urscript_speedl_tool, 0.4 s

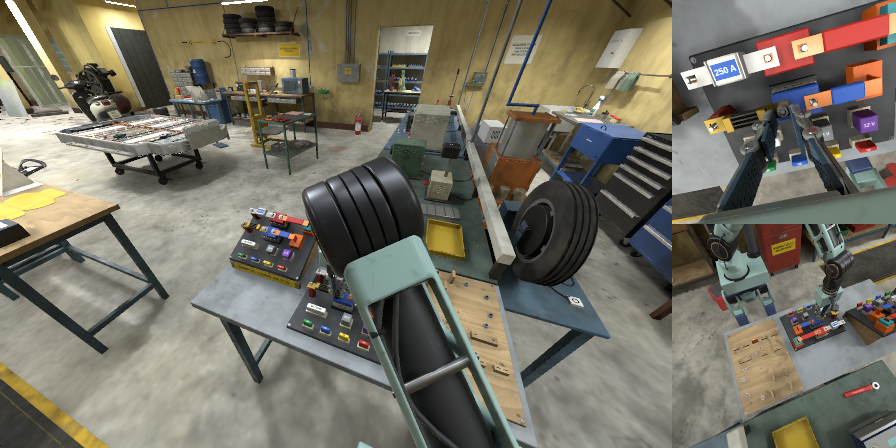R 6 606 463, 0 100 0, 94 0 -35, 22. Base. Camera 691, 0 59 81, 100 0 0

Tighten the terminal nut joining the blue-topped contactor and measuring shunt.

speedl(in_tool([0.002, 0.003, -0.011, 0.00, 0.00, -0.50]), a=5)
rq_move(223)
set_base([0.000, 0.000, 0.000])
